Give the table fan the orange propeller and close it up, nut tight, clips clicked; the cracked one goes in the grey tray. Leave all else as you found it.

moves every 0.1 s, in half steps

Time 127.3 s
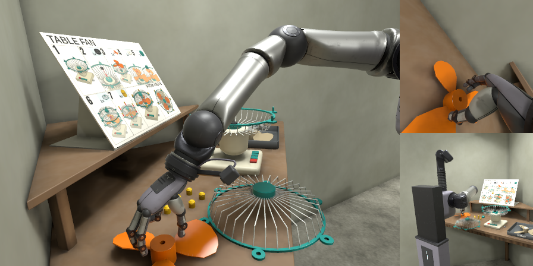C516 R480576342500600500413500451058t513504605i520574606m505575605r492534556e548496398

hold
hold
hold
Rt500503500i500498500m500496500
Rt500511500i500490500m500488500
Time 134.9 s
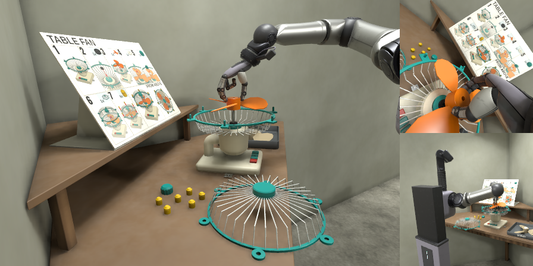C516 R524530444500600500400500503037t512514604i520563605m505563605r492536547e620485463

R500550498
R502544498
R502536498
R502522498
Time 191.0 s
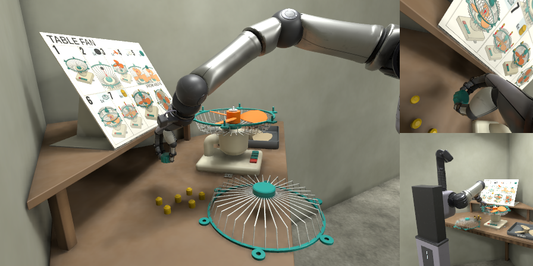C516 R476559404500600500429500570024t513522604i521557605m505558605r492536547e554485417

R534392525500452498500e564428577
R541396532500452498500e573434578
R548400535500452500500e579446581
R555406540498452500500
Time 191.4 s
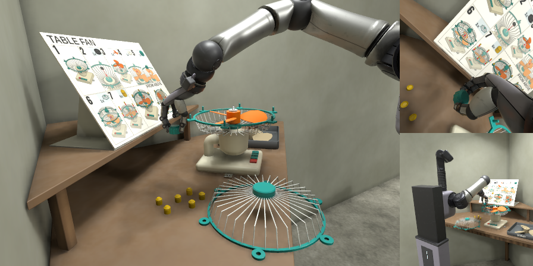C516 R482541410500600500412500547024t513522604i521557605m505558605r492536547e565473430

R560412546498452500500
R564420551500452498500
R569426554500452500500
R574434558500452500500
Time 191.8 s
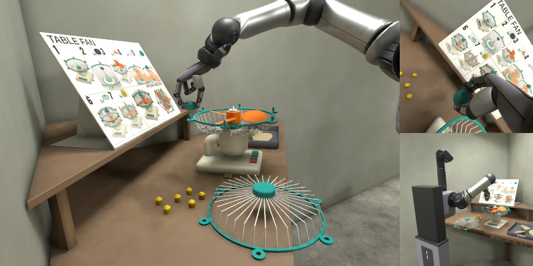C516 R493528419500600500402500521024t513522604i521557605m505558605r492536547e581469444

R578442561500452500500e602526573
R581452565500452498500e599540568
R583462566502452498500e596552562
R585474568500452498500
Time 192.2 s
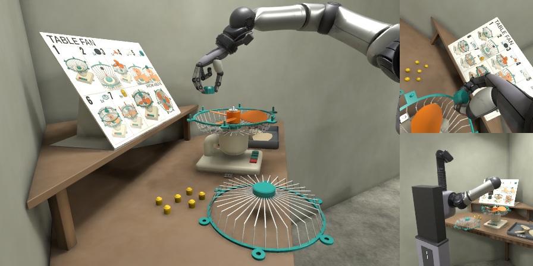C516 R507520430500600500400500493024t513522604i521557605m505558605r492536547e599474456

R587486568500452498500
R585506568500452498500
R580526563502452500500
R560546548502458500500
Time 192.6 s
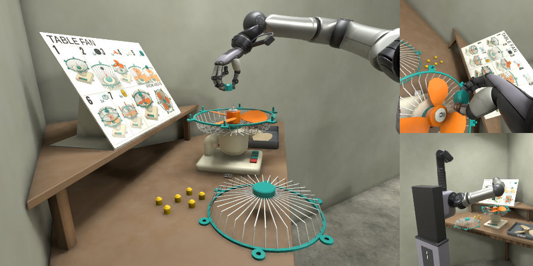C516 R521521442500600500406500466024t513522604i521557605m505558605r492536547e613485463

R539556530500464500500
R518554513500476498500
R507544503
R502526498
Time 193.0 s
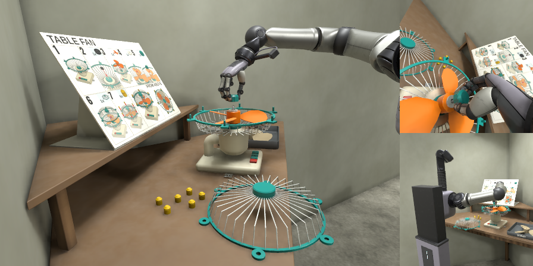C516 R524530445500600500412500453024t513522604i521557605m505558605r492536547e617491465

R500512498
hold
hold
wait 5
R499500496t503524492i497486496
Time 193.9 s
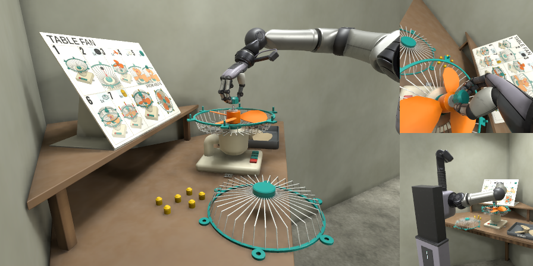C516 R524531445500600500412500453024t513522604i521557605m505558605r492536547e617491465

hold
hold
hold
R502506498
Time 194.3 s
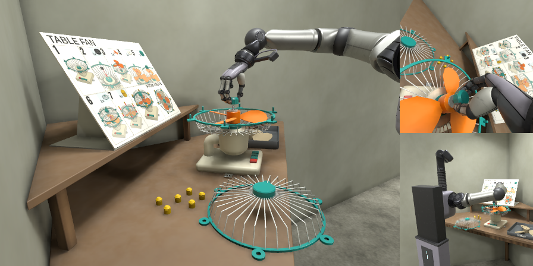C516 R524531444500600500412500453024t513521604i520557605m505558605r492536547e617491465

R502512498
R502516500
R502514500
R502510498
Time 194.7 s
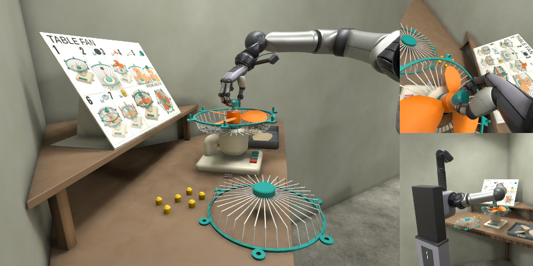C516 R524534445500600500412500453024t513521604i520557605m505558605r492536547e617492465

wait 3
R502498498
hold
hold
R502500498
R502500498500512500500
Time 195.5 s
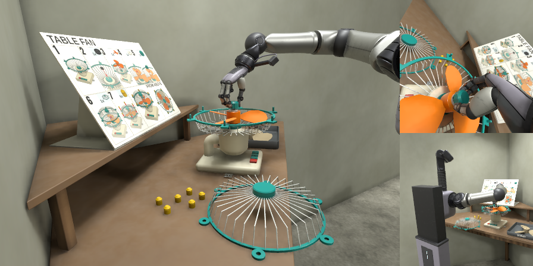C516 R524534445500600500412500453024t513521604i520557605m504558605r492536547e617492465

R502500498500534500500
R502500498502564500500
R502500498502590500500
R502500498500608500500e502492498
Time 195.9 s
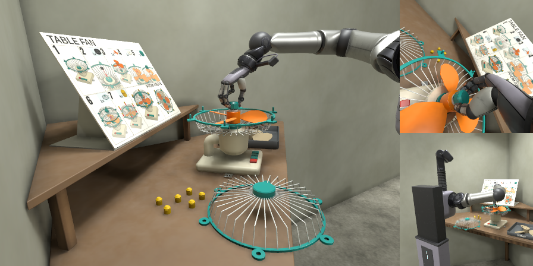C516 R524535445501600500402501481024t512522604i520558605m505558605r492536547e619492465

R502498498500616500500
R502498498500618502500
R502498498502616502500
R502498498502604502500e437454483
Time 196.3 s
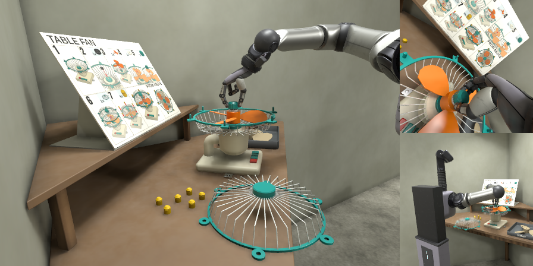C516 R524535444501600499411501546024t513522604i520558605m505559605r492536547e615487464

R502498498502586502500
R502498500502562502500
R504498499
R504498499500516500500
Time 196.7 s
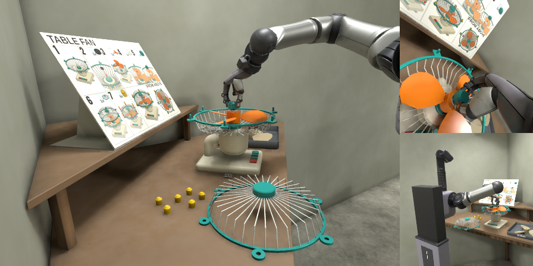C516 R524535445500600500436500577024t513522604i520558605m505558605r492536547e607481461

hold
hold
hold
R498496500t500512497i499492498m500494498
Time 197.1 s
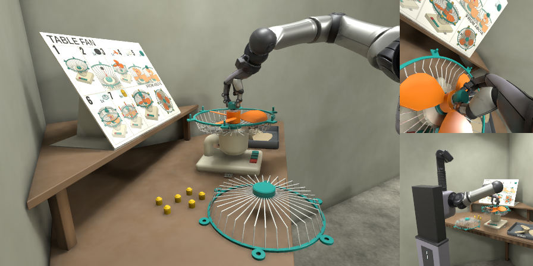C516 R524535445500600500439500579024t514522604i520558605m505558605r492536547e606481461

R494496503t499500500i500499500m500499500
R491496505t500499500i500502500m500502500
R489496510t500499500i500503500m500503500
R488496512t500499499i500505500m500505500
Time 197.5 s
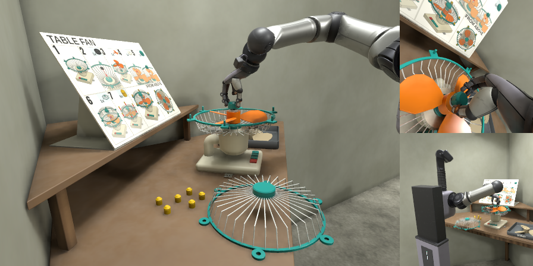C516 R523534446500600499439500579033t513515605i520560605m505560605r492536547e606481461

R484498515500498500500t500495499i500508500m500508500r500499502
R474498512500494500500t500489499i500513500m500514500r500498505
R465498509500490500500t500491499m500510500r500498505
R461498508500488500500r500499505
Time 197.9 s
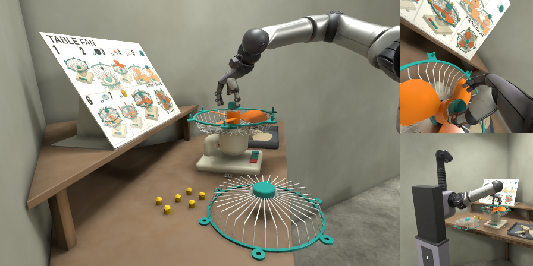C516 R519534448500600499436501577060t512500604i520572605m505573605r492534552e604480460

R463498512502488500500r500500504
R468498519502488502500t500504500r500500503
R474498528500486502500t498506501
R489498534500486500500t496508501
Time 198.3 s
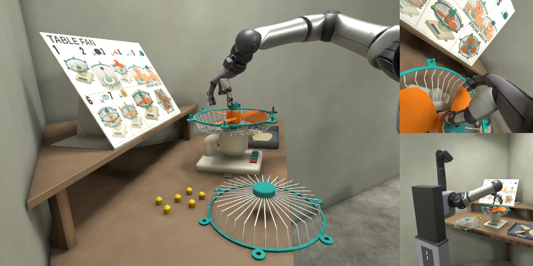C516 R514534450500600500431500572062t519499604i520573605m505573605r492534555e601480459

R505500536500486500500t493509500
R525500529500486500500t490508500
R539500516500486500500t488504500
R537500492500484500500t491499500
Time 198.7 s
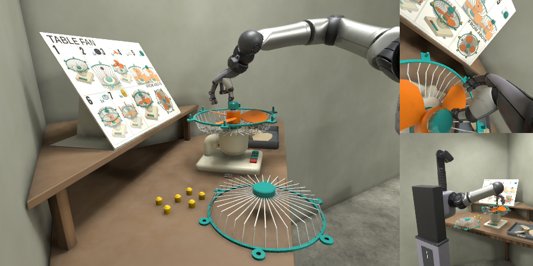C516 R518534455500600499426501567051t511510604i520573605m505573605r492534555e606482461

R528498471502486500500t495497500
R514498461502486500500t500497500
R504498461500488500500t503496500
R494498462500486500500t507494500
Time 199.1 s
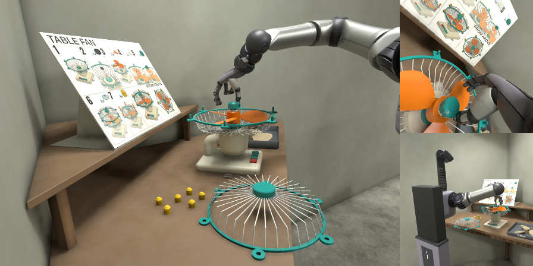C516 R520535450500600500421500561053t504507604i520573605m505573605r492534555e610484462

R484498464500488500500t510494500
R471498470500488500500t512497501
R465498483500488500500t513501501
R462498500500488500500t511505501e479502497
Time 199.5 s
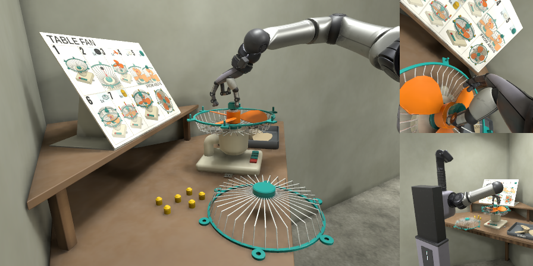C516 R517534446501600500416500555062t515499604i520573605m505573605r492534555e607482461

R466500513500488500500t506507500e486506500
R473500524500488500500t501507500
R482498529500488502500t498507500
R499500531500486500500
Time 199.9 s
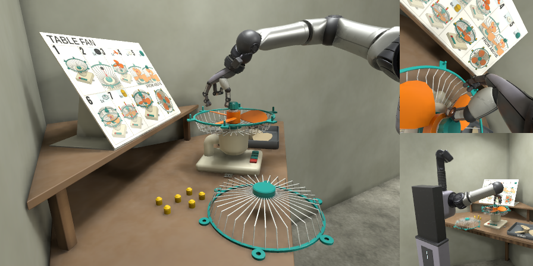C516 R512534450500600500413500549054t520507604i520573605m505573605r492534555e604483461

R516500528500486500500t494502501
R530500512500486500500t493500501
R538500494500488500500t493497500
R535500478500488500500t494494500
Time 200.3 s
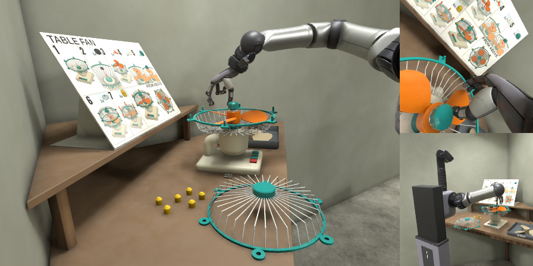C516 R516534452500600500409500542046t511515604i520573605m505573605r492534555e610485463

R527500467500488500500t497490500
R516500461500486500500t501487500
R506498459500486500500t505487500
R492498459500488500500t509490500
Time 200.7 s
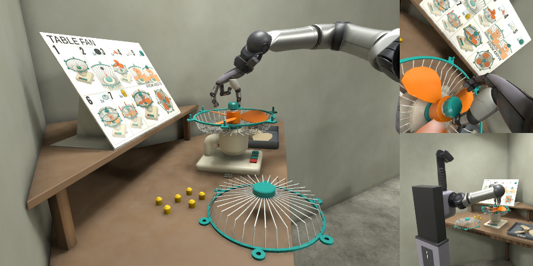C516 R519535448500600500406500534059t504501604i520573605m505573605r492534555e612487464

R478498465500488500500t511495500
R470498476500488500500t511500501
R464498489500488500500t509504501
R462498504500488500500t505507501
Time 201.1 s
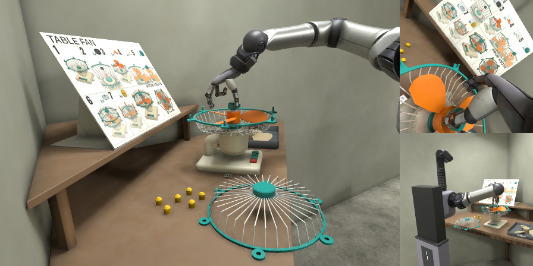C516 R515535444501600500404501528064t518497604i520573605m505573605r492534555e609484462

R466500513500488500500t501509500
R478500526500488502500t498509500
R493500533500488502500t496509500
R513500532500486500500t494505500
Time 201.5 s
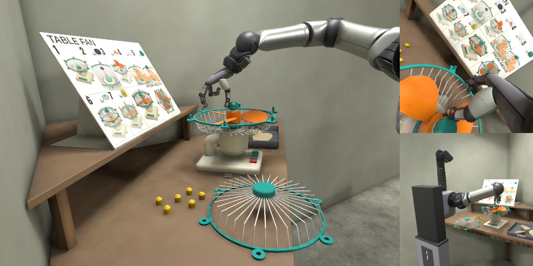C516 R511535448500600500402500521052t520509604i520573605m505573605r492534555e606484462

R530500522500486500500t492501500
R537500502500486500500t492497500
R539500488500488500500t492494500
R528500484t495490501
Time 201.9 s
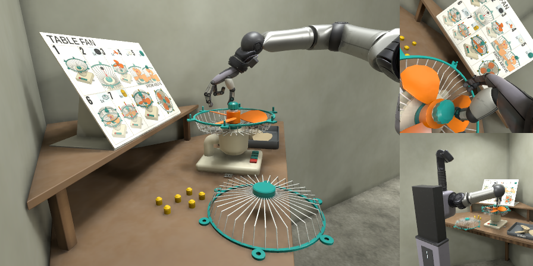C516 R516535450500600500401500513047t508514603i520573605m505573605r492534555e612487464

Rt500488501
Rt503488501
Rt505491500
Rt505494500
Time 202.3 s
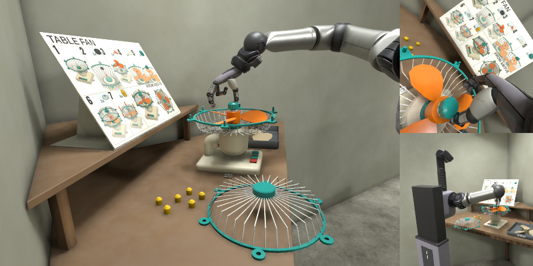C516 R517535449500600500401500512059t507502604i520573605m505573605r492534555e613488464

Rt507497500
R504498489500498500500t507500500
R507496481500496500500t507502500
R508496471500494500500t507504500
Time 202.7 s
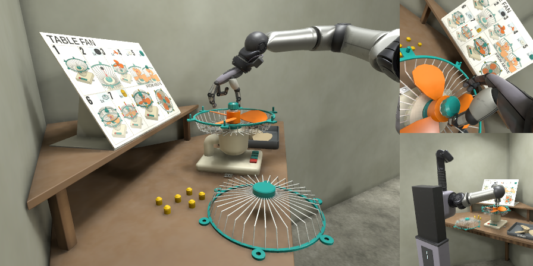C516 R518535448500600500401500511062t510499604i520573605m505573605r492534555e614488464

R501496465500494500500t507505500
R491496465500494500500t508506500
R477496469500494500500t507506500
R468496479500494500500t505508500
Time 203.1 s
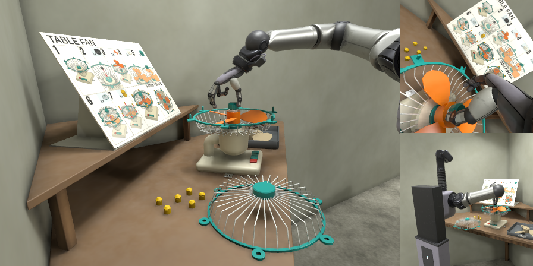C516 R517534442501600500400501507060t517501604i520573605m505573605r492534555e612487464

R465498493500494500500
R465500507500494500500t498506500e473498496
R468498519500494502500t496505501
R480500527500494502500t495502501
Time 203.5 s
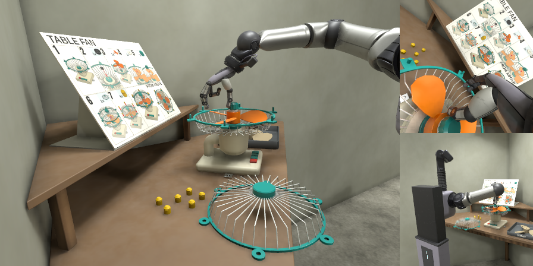C516 R511534443501600500400501504052t518509604i520573605m505573605r492534555e607485462

R497500533500492500500t494500500
R514498528500492500500t495498500
R528498514500492500500t496497500
R536498499500494500500t497495500
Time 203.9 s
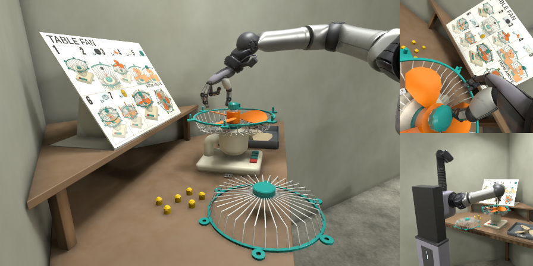C516 R513534448500600500400500499049t510511604i520573605m505573605r492534555e609487463

R537500488500494500500t499493500
R533500479500494500500t502491500
R526500470500492500500t505490500
R513498464t508491500
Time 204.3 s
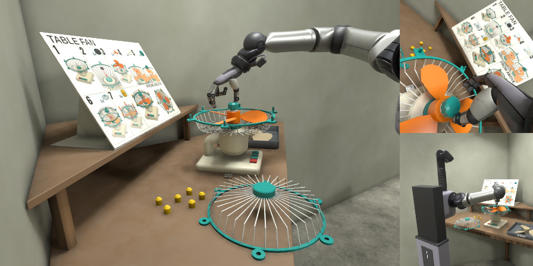C516 R518535446500600500400500495058t504503604i520573605m505573605r492534555e614489464

R500498460500494500500t511495500
R486498464500494500500t512499501
R473498472500494500500t511503501
R465500483500494500500t506506501
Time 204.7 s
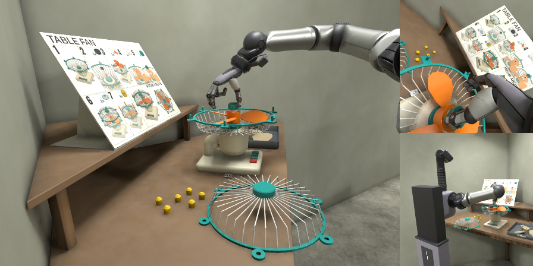C516 R516535441500600500400500491063t518498604i520573605m505573605r492534555e612488464

R461500496500494500500t502508500
R467500509500492500500t499508500
R475498522500492500500t496507500
R491500532500492500500t494504500
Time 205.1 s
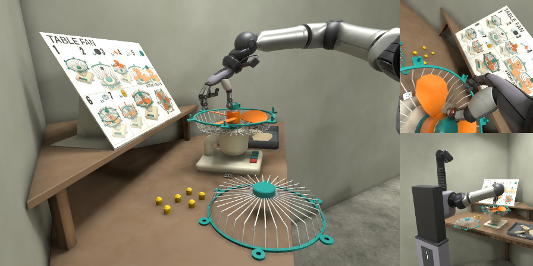C516 R511535442501600500401501487053t519508604i520573605m505573605r492534555e606486463

R509500533t493501500
R526500524500494500500t494499500
R536500511500494500500t495496500
R538500494500492500500t498494500
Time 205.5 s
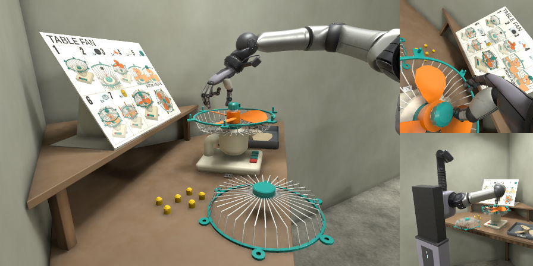C516 R514535447500600500401500483048t509513604i520573605m505573605r492534555e609488463

R536500482500492500500t500491500
R530500473500492500500t503489501
R521498464500494500500t506489501
R508498460500494500500t510493501
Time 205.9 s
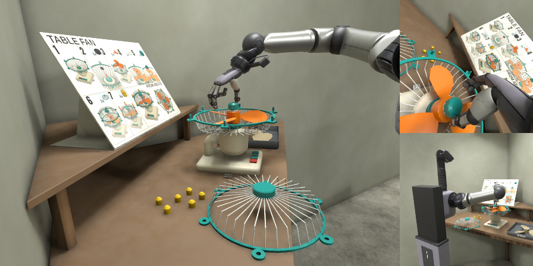C516 R519535444500600500402500479061t505500604i520573605m505573605r492534555e613490464

R492498461500494500500t512498501
R481498468500494500500t511503501
R470498478500494500500t508507501
R466498491500494500500t504510501
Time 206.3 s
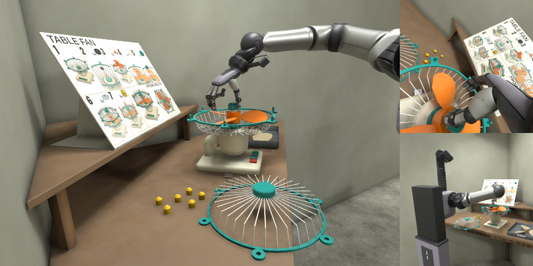C516 R516535439500600500403500475065t519496604i520573605m505573605r492534555e611488464

R462498502500494500500t500511501e467496495
R468498515500492500500t497511500
R480500529500492500500t495509500
R499500533500492500500t493505500
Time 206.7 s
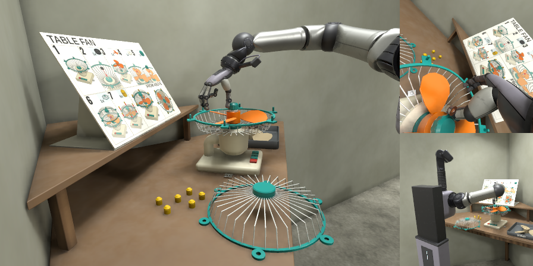C516 R511535442501600500404501471051t519510604i520573605m505573605r492534555e606487463

R520500527500494502500t492501500
R532500513500494502500t493498500
R539500502502494500500t495494500
R537500490502492500500t498490500
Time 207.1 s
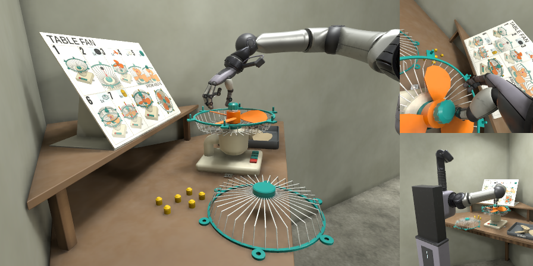C516 R515535445500600500405500468045t507516604i520573605m505573605r492534555e610489464

R533500481500492500500t502487500
R527500476t506486500
Rt510488501
Rt513494501
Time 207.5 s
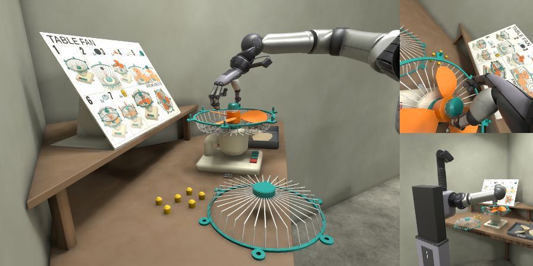C516 R519535443500600500406500465061t507500604i520573605m505573605r492534555e613491465

Rt512499501
Rt509502501
Rt506504501
Rt503506500
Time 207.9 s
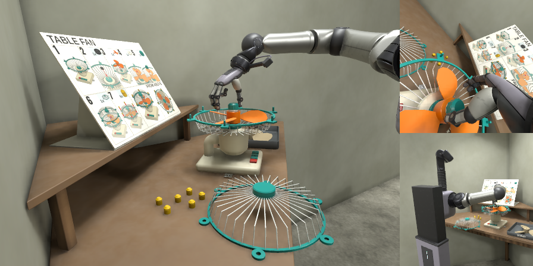C516 R519535443500600500406500465062t517499604i520573605m505573605r492534555e613491465

Rt501507500
R498498490500498500500t500507500
R497498478500496500500t498508500
R490498471500494500500t498508500
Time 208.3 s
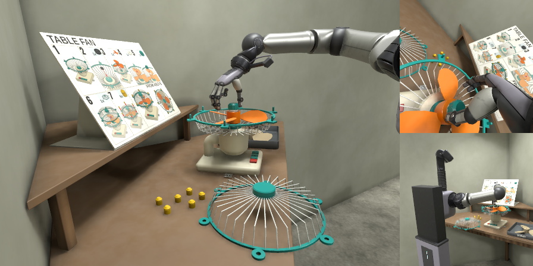C516 R519535441500600500407500464061t516500604i520573605m505573605r492534555e613491465

R481498468500494500500t498509500
R472498476500494500500t497510500
R465498483500494500500t496510500
R463498498500492500500t494509500
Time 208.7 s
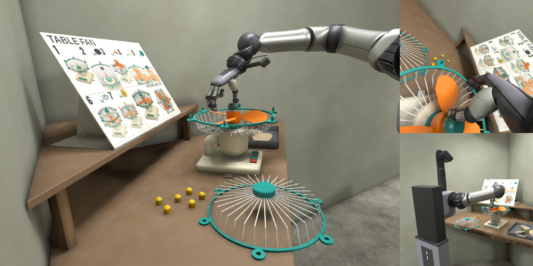C516 R515535437500600500408500461053t517508604i520573605m505573605r492534555e609489464

R466500513500492500500t493505500
R478500526500492500500t494501500
R493500533502494500500t499496501
R511498531502494500500t501494501
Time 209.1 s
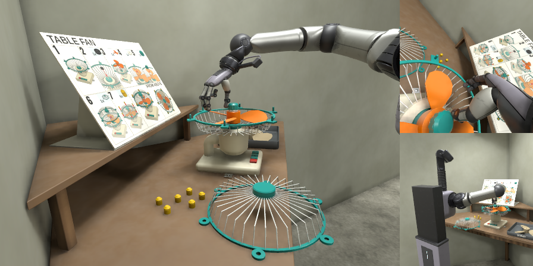C516 R512535442500600500410500457051t511510605i520573605m505573605r492534555e605488463

R525498520500494500500t502495500
R535500507500492500500t502495500
R540500496500492500500t503492500
R538500484500492500500t505490500
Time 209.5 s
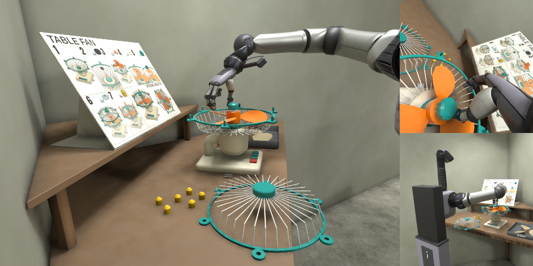C516 R516535444500600500412500452050t506510604i520573605m505573605r492534555e609490464

R532500473500494500500t508489500
R523498464500494500500t512491500
R512498458500494498500t516492500
R502498457500494498500t521494501
